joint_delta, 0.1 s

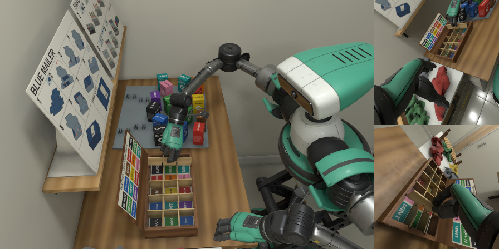R joints 109 61 -99 111 106 -45 -45, 522 -126 113, 28 1 -96, 13 99 5, 0, tips 14 41 124, 24 53 126, 6 54 125, -10 43 56, -22 41 51. L joints 97 102 -59 130 115 -73 -9, 375 299 247, 0 -1 -100, -77 64 0, 96, tips 15 12 123, 21 -106 124, 4 -106 125, -13 -107 122, -28 -104 102. Torso joints 191. Base. Camera 571 683 1026, -10 -73 -68, -99 14 -1

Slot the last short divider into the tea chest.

R494499498498497505497500t511549464i492472483m498475482r500500500l500500500 B500500500
